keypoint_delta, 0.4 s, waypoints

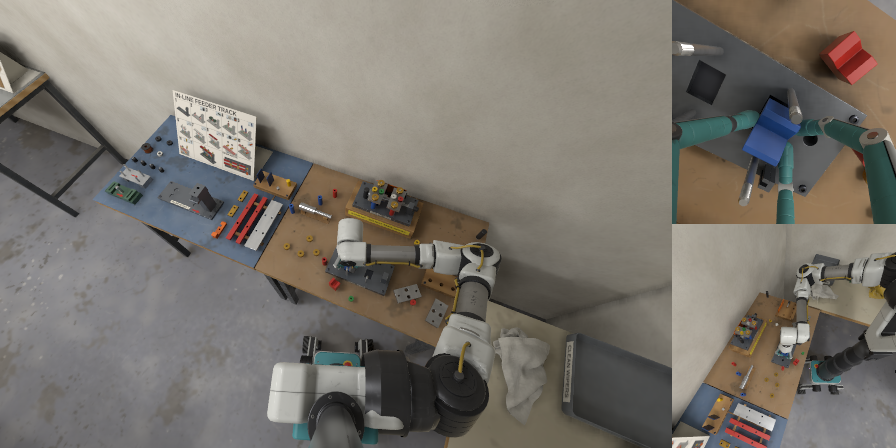R 41 1124 399, 0 100 2, -92 -1 39, 28, tips 0 -33 200, 12 8 199, -11 8 199. Base. Camera 1170, 0 89 45, 100 0 0

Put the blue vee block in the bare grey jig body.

R501503495483501517511499505t500518496i494489496m506488496 B500500500
